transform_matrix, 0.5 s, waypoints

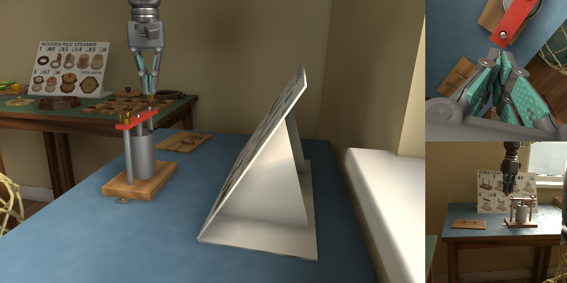R 551 123 208, 1 1 -100, -100 -9 -1, 3. Base. Camera 739 -646 329, -5 95 -32, 100 5 0
matrix: 0.094 -0.996 0.006 0.551 -0.996 -0.094 0.008 0.123 -0.007 -0.007 -1.000 0.208; gripper: 0.003
base: 0.000 0.000 0.000

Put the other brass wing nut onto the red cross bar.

matrix: 0.093 -0.996 0.006 0.555 -0.996 -0.093 0.008 0.090 -0.007 -0.007 -1.000 0.202; gripper: 0.000
